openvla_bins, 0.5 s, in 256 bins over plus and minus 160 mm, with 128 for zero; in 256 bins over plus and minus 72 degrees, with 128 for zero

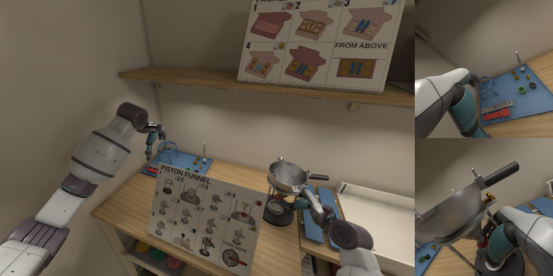R 325 265 720, -74 16 65, 54 -44 72, 29, tips 22 34 153, 30 84 154, 6 82 154. L -254 48 816, -7 85 52, -13 51 -85, 119, tips 22 30 142, 30 -146 143, 5 -146 144. Base. Camera 695, 0 -85 -52

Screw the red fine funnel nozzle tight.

130 126 129 128 90 104 28 128 130 128 128 127 128 128 127 127 128 128 128 128 128 128 255 128 128 128 128 128 128 128 128 128 128 128 128
